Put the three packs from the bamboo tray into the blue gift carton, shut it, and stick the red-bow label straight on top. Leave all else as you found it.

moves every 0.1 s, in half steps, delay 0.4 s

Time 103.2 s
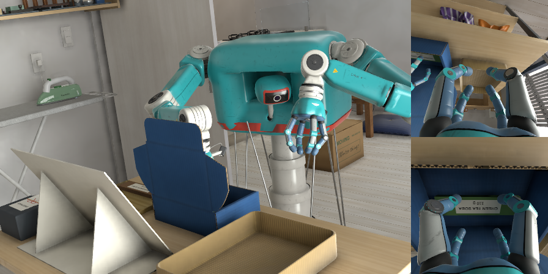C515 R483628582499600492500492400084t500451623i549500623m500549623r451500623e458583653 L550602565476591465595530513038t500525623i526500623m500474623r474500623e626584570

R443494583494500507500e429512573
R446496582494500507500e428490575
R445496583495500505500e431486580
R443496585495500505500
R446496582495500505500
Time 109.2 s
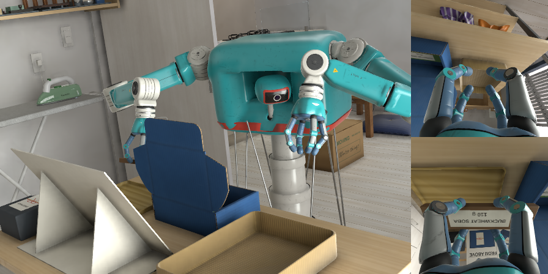C515 R441614630485595474501474403067t500459623i541500623m500540623r460500623e415579708 L550602565476591465595530513038t500525623i526500623m500474623r474500623e626584570

R572498423498498493500e549496417
R572498425499498494500
R572496425499500494500
R572498425498500493500
R569498426498498493500
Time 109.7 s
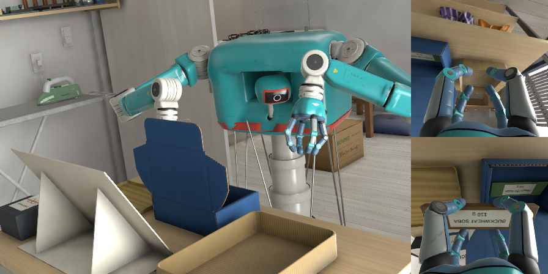C515 R459614610490596473500473404067t500459623i541500623m500540623r460500623e425582682 L550602565476591465595530513038t500525623i526500623m500474623r474500623e626584570

R553498443499498496500
R536496461499500498500
R519496482
hold
hold
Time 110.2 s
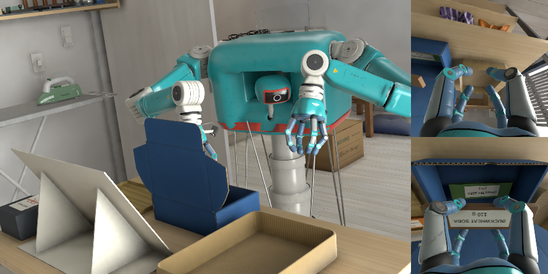C515 R480614586497596472500472404067t500459623i541500623m500540623r460500623e442580662 L550602565476591465595530513038t500525623i526500623m500474623r474500623e626584570

hold
R500504500506500499500
R499516498515500499500
R499526496521500499500
R499534498525500498500
